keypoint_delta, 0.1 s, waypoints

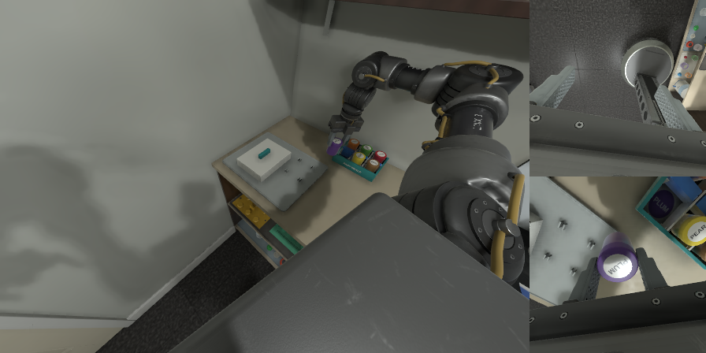R 303 479 591, -4 100 5, 99 4 10, 49. L -467 265 -87, 0 100 0, 83 0 56, 110. Base. Head -34 50. Camera 633, 0 77 64, 100 0 0

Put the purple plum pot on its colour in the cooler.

R578505552513504489504499488 L500501500 B500500499 E503500
